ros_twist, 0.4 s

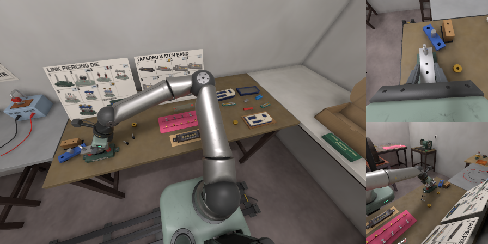R 349 471 70, -2 63 -77, 100 3 0, 36. Base. Camera 6 133 585, 60 -14 -79, -23 -97 0

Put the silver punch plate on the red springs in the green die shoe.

twist: {linear: {x: 0.000, y: 0.001, z: -0.006}, angular: {x: 0.00, y: 0.00, z: 0.00}}
gripper: {position: 0.050}
cmd_vel: {linear: {x: 0.000, y: 0.000}, angular: {z: 0.000}}
